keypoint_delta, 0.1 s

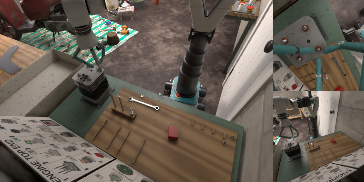R -223 493 534, 0 100 -1, 100 0 1, 24, tips 0 -18 167, 16 9 167, -16 9 167. Base. Camera 662, -6 78 62, 100 7 0

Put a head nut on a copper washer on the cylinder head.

R516486497505501502494501497t500505497i496497497m505497498 B500500500
